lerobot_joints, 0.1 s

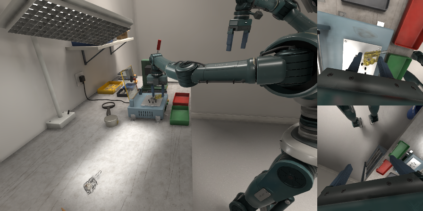R joints 124 13 -88 94 -56 97 -96, 352 13 365, 0 0 -100, 0 100 0, 110. L joints 77 27 -68 44 -107 90 -31, 631 288 98, 3 -4 -100, -72 -70 1, 46. Torso joints 480. Camera -116 803 476, 74 -51 -44, -58 -81 -3
{"right_j1.pos": 123.8, "right_j2.pos": 13.2, "right_j3.pos": -87.6, "right_j4.pos": 94.3, "right_j5.pos": -56.2, "right_j6.pos": 96.9, "right_j7.pos": -96.1, "right_grip.pos": 100, "left_j1.pos": 77.3, "left_j2.pos": 26.9, "left_j3.pos": -68.3, "left_j4.pos": 44.0, "left_j5.pos": -107.3, "left_j6.pos": 90.2, "left_j7.pos": -31.2, "left_grip.pos": 42, "t1.pos": 479.5}

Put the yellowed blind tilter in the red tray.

{"right_j1.pos": 123.8, "right_j2.pos": 13.3, "right_j3.pos": -87.6, "right_j4.pos": 94.3, "right_j5.pos": -56.2, "right_j6.pos": 96.9, "right_j7.pos": -96.1, "right_grip.pos": 100, "left_j1.pos": 77.3, "left_j2.pos": 26.9, "left_j3.pos": -68.3, "left_j4.pos": 44.0, "left_j5.pos": -107.3, "left_j6.pos": 90.2, "left_j7.pos": -31.2, "left_grip.pos": 39, "t1.pos": 479.5}
